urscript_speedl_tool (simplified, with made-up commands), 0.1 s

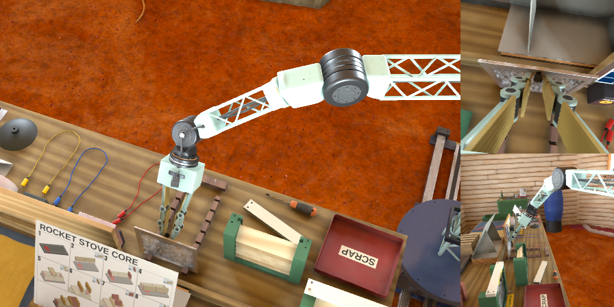R -195 1644 790, -22 79 -57, -93 0 36, 22. Base. Camera 1822, 0 84 55, 100 0 0

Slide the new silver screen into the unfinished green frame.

speedl(in_tool([0.000, 0.000, 0.000, 0.00, 0.00, 0.00]), a=5)
rq_move(255)
set_base([0.000, 0.000, 0.00])
